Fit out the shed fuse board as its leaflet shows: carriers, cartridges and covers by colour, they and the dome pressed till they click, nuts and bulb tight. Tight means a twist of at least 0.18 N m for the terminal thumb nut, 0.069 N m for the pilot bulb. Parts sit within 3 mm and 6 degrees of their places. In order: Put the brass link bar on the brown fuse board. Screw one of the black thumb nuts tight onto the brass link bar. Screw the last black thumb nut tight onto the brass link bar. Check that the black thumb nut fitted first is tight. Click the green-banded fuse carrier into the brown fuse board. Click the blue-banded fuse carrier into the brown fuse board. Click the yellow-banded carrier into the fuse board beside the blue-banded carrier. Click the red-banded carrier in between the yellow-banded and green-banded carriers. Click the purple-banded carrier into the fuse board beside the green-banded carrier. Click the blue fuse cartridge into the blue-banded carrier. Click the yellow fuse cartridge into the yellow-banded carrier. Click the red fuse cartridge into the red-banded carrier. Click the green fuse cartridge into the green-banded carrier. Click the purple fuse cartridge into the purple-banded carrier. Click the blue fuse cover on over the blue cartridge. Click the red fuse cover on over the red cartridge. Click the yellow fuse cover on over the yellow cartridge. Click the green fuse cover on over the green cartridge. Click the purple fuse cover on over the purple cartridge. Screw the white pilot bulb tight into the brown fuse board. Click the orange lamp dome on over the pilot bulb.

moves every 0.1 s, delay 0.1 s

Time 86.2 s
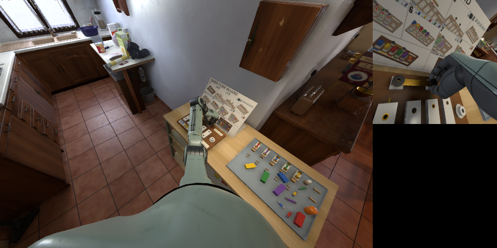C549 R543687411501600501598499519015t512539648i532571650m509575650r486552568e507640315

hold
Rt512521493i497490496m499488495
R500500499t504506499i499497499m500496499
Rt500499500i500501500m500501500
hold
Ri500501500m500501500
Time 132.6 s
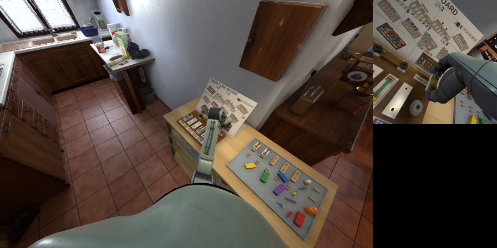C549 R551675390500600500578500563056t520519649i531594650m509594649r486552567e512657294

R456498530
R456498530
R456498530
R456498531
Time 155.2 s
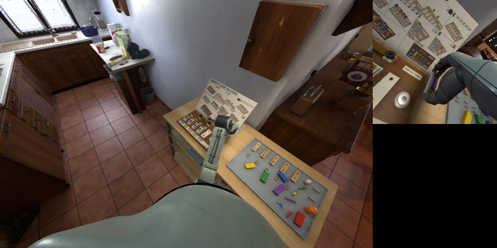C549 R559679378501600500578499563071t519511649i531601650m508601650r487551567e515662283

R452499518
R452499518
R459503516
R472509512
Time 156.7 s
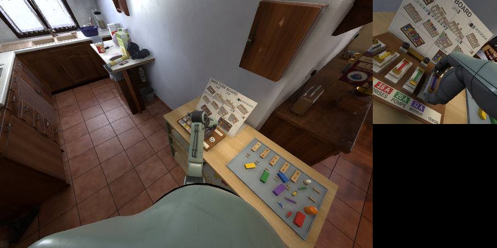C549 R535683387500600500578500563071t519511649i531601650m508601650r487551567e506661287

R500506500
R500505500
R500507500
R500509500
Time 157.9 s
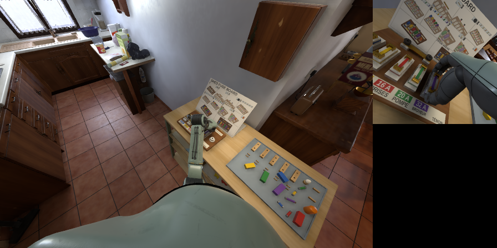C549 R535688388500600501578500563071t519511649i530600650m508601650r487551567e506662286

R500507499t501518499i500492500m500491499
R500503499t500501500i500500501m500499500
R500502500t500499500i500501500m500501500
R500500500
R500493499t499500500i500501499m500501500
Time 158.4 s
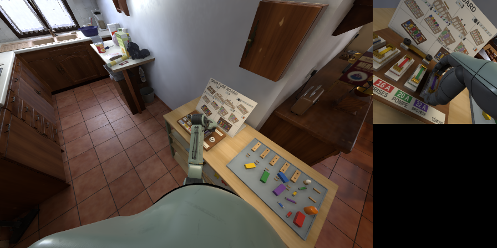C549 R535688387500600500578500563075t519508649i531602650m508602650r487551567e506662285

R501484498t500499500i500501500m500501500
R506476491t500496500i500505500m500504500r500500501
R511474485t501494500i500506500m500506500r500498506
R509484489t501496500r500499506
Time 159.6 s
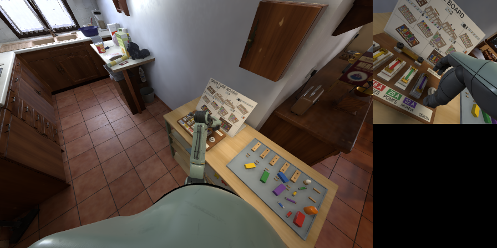C549 R538677383500600500578500563085t519499649i528615651m507592644r487548579e507661285

Rt500491498i493508498
Rt500495499
Rm500498492
Rm500500494
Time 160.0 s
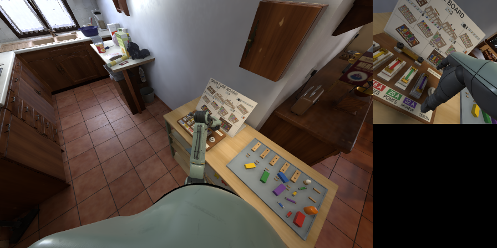C549 R538677383500600500578500563082t519488648i520625648m508552596r487548580e507661285

R502500498t500502500i500499500
R510501487t500505501i500496501
R520503474t500508501i500493501
R528503464t500510501i500490501
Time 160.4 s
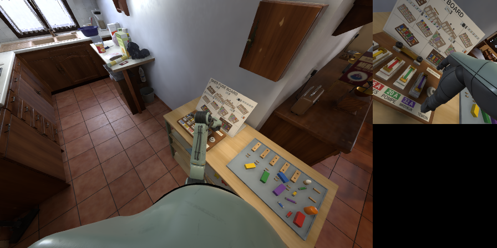C549 R540678380500600500578500563079t519489648i520623649m508552590r487548580e508662283

R531503460t500511500i500489500
R532504458500501500500t500511500i500490500
R532505458t500510500i500490500
R532505459t500509499i500490497
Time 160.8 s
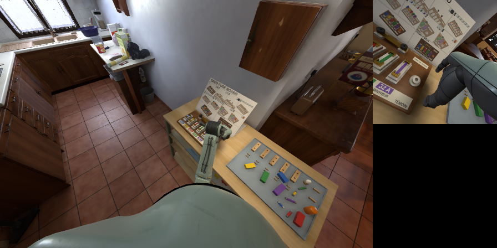C549 R555679361500600501578500563058t519504649i520609650m508552590r487548580e511668267

R533504459499501500500t500510493i500489491
R532504459t501512485i501489485
R532504459t502510483i502490484
R532504458i502491489
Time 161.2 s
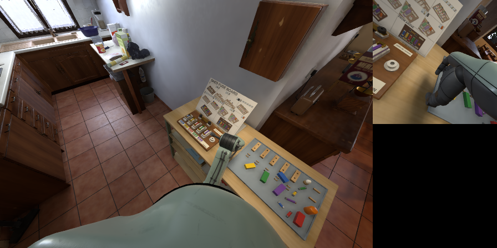C549 R569681343500600500578500562035t520518639i520593638m508552590r487548580e511670257

R532505458t501505493i502491495
R532504459t501507497i502490499
R533504459t501510498i501495500
R533504459499501499500t500509499i500495500
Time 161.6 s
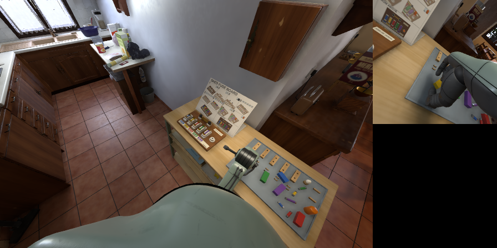C549 R583683325500600501578500562022t522526629i523581630m508552590r487548580e511671250

R532504459
R532504459500501500500t500501500i500498500
R532504458500501500500t500500501
R532504458t500501500
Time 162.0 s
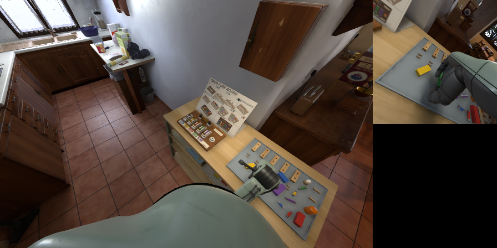C549 R596685309499600501579500562013t522533628i523579630m508552590r487548580e512671248

R532504459499501499500t501502499i501496499m500500499r500500499
R532504459t500501500i500499500m500501500r500501500
R532504459t500501500r500501500
R532505459499501500500m500500501r500500501
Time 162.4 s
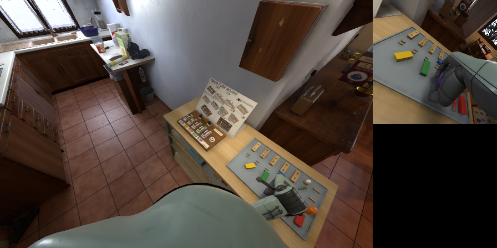C549 R612687288500600501579500561011t523534628i524577630m508553589r487549579e519670246

R531507461i500501500
R523511470r500499500
R515513481
R507508491
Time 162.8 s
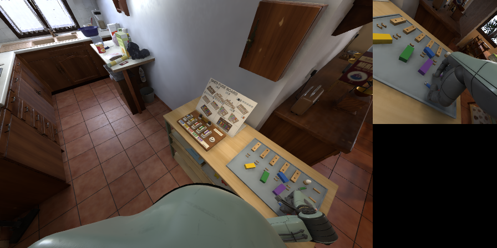C549 R624691273499600500580500560011t522535629i524578630m508552590r487548580e525669244

hold
hold
hold
hold
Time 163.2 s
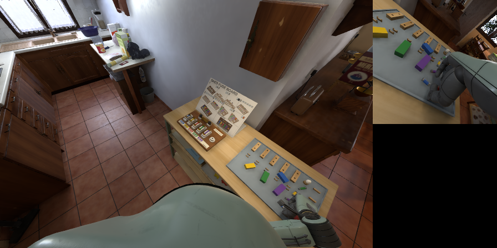C549 R625692272500600500580500560011t522535629i524578630m508552590r487548580e525669243

hold
hold
R497506503500502500500
R495513506500505500500
R495517507500505500500
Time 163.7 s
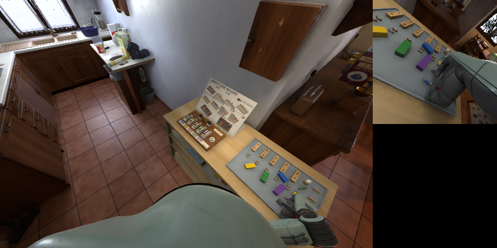C549 R624695273500600500582500557011t522535629i524578630m508552590r487548580e523669244

R495517506500503500500
R497515503
R499512501
R500506500
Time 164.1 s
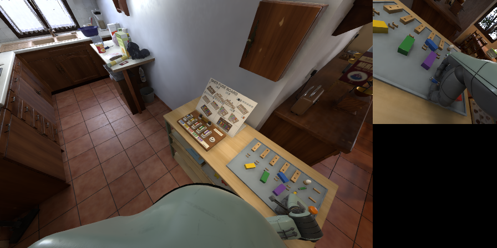C549 R623701274500600500583500555011t522535629i524578630m508552590r487548580e519670244

hold
hold
Rt500502500i500499501
Rt500505500i500496501
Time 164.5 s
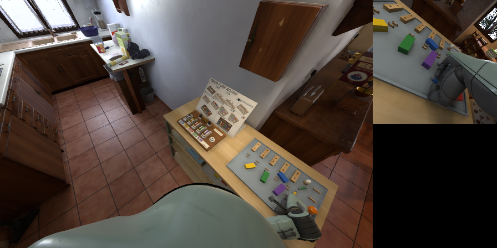C549 R623701274500600500583500555011t522535629i524577630m508552590r487548580e519670244

hold
Ri500496501
Ri500496501
Rt500501500i501496501
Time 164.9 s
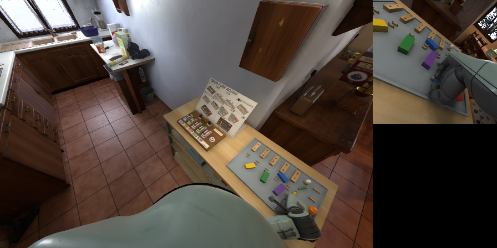C549 R623701274500600500583500555004t522540629i524573630m508552590r487548580e519670244

Rt500501500i501495500
Rt500503500i501495500
R499502500500500500500t500504500i500495500
Rt500500499i499500500
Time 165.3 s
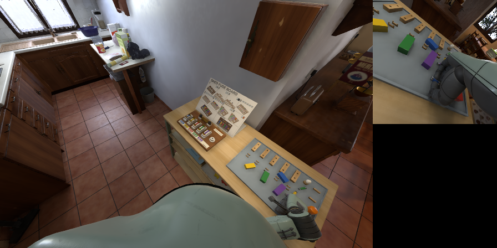C549 R623701274500600500584500555000t522541629i525568630m508552590r487548580e519670244

Rt500502498i500499499m500500497r500501498
Rt501503497i501498498m500499496r500500496
Rt501504498
Ri500497499m500500496r500500496
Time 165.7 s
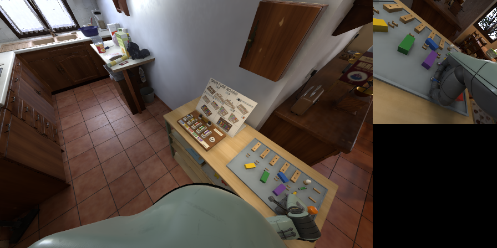C549 R623701274500600500584500555000t522542628i525568629m508552586r487548576e519670244

Rm500500496r500500497
Rm500500496r500500497
Rm500500496r500501497
R500499499m500500496r500501497
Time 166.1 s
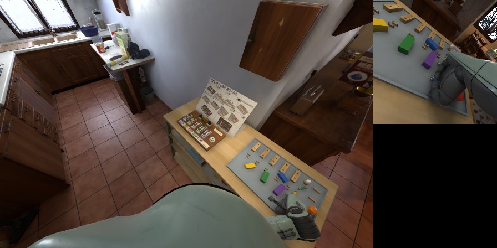C549 R623701274500600500584500555000t522542628i525568629m508552582r487549573e519670244

R500495499
R500490500m500500497r500501497
R500484501
R497480505500499500500t500504499m500501498r500501497
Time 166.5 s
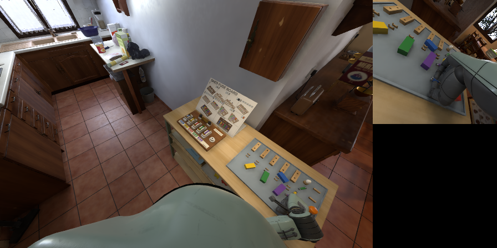C549 R623697274500600500583500555000t522542628i525568630m508552578r487550569e520670244

R487480516500496500500
R477484529500492501500i500496499m500502499r500502499
R470490538500488501500
R467495542500487500500
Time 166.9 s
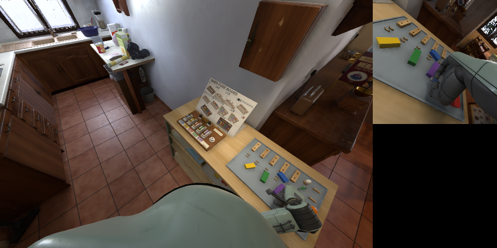C549 R614690286500600500577500564000t522542628i525568630m508554576r487552568e518670245

R466497544500487500500
R466497544500487501500
R466497544501487501500
R466497544501487501500
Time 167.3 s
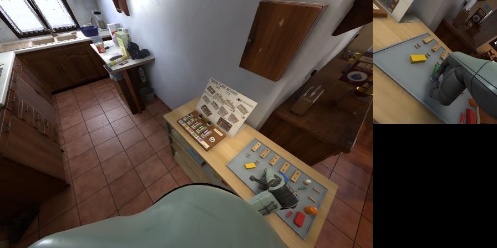C549 R601689303500600499565501576000t522542628i525568630m508554576r487552568e514670247

R466497543501487501500
R466497544501487500500
R467497544501487500500
R466497544501486501500
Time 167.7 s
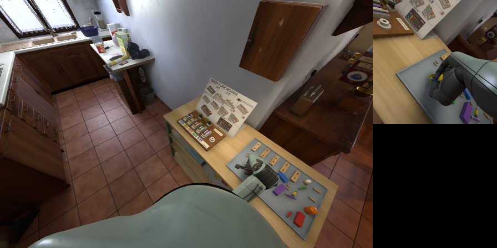C549 R584688324501600499546500589000t522542628i525568630m508554576r487552568e513670250

R466497544501486501500
R466498544501487501500
R466498544501487501500
R466497545501487501500
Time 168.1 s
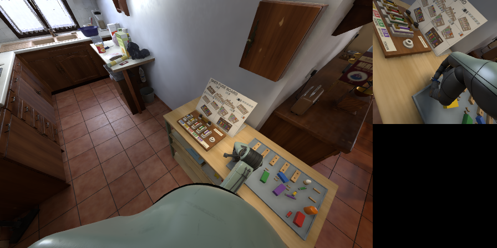C549 R570687341500600499530501595000t522542628i525568630m508554576r487552568e514670255

R466497545501487500500
R466497544501487500500
R466496544501487501500
R466496544501487501500
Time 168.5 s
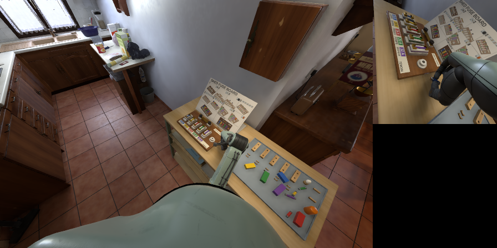C549 R553685362501600499508501600000t522542628i525568630m508554576r487552568e516667267

R466497545501487501500
R466497545501487501500
R466497544501487500500
R466496544501487500500
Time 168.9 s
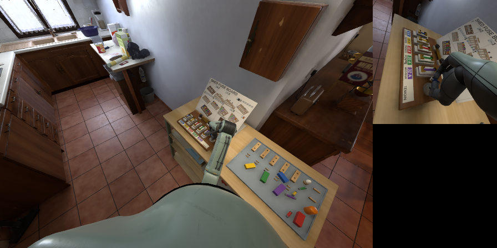C549 R538684382501600499488501599000t522542628i525568630m508554576r487552568e517662281

R467496544501487501500
R467497545502487501500i501495498m500500499
R466497545502487500500
R466496544501487500500
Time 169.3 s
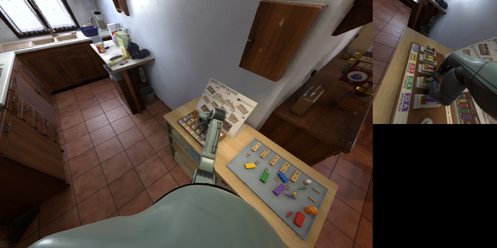C549 R523683401500600499469501595000t522542628i525567630m508554576r487552568e516654296

R466496544501487501500
R467497544501487501500
R470498540501489500500
R472498537502490500500
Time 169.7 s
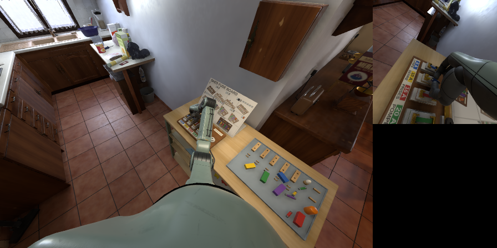C549 R509682419500600498451502587000t522542628i525567630m508554575r487552568e513641313

R478502530502491501500
R483508523502493501500
R491508514
R497504506501499500500
